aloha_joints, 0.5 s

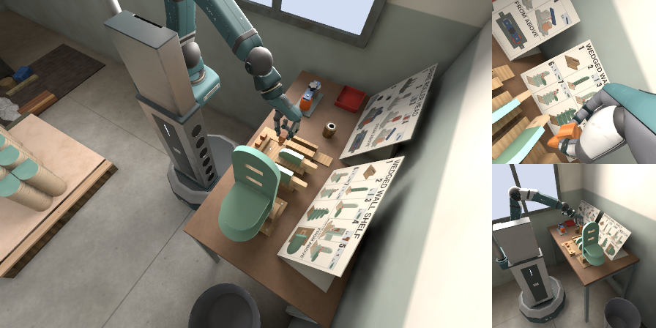R joints 104 8 110 20 -26, -65 -526 264, -28 -5 -96, 12 -99 2, 7, tips 15 32 124, 16 64 125, 6 44 63. Torso joints 548. Base. Camera -515 -698 900, 40 29 -87, 56 -83 -2
[1.808, 0.146, 1.922, 0.358, -0.448, 0.07, 0.015, 0.032, 0.124, 0.016, 0.064, 0.125, 0.006, 0.044, 0.063, 0.548, 0.000, 0.000, 0.000]

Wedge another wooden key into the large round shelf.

[1.801, 0.143, 1.925, 0.356, -0.444, 0.00, 0.016, 0.045, 0.120, 0.018, 0.051, 0.121, 0.006, 0.044, 0.063, 0.548, -0.080, 0.000, -0.005]
